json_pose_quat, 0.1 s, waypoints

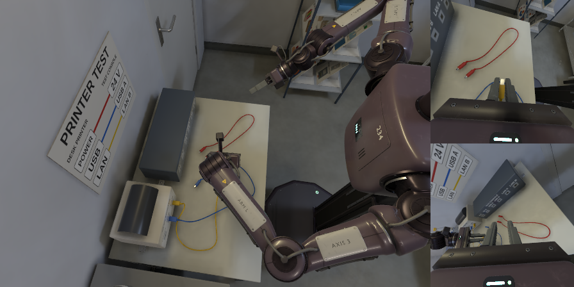R 442 -266 231, 75 32 -59, -19 -74 -64, 23. L 503 -25 117, -15 -58 -80, -98 2 17, 12. Base. Camera 491 409 1027, 7 -47 -88, -99 -15 0
{"right": {"position": [0.442, -0.266, 0.231], "rotation": [0.279, -0.861, 0.229, -0.359], "gripper": 0.023}, "left": {"position": [0.503, -0.025, 0.117], "rotation": [0.277, 0.682, -0.658, 0.156], "gripper": 0.012}, "base": [0.000, 0.000, 0.000]}

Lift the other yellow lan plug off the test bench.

{"left": {"position": [0.527, -0.047, 0.127], "rotation": [0.348, 0.789, -0.476, 0.171], "gripper": 0.000}}
